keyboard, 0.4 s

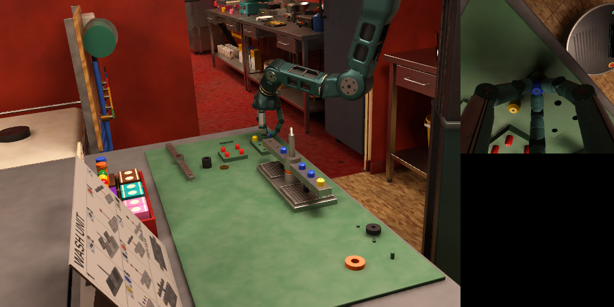R 87 564 1601, 0 100 0, 51 0 -86, 13, tips 0 -16 152, 13 7 152, -11 7 152. Base. Camera 1487, -3 37 93, 100 9 0

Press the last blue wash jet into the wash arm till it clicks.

> d1 r37 s49 x13
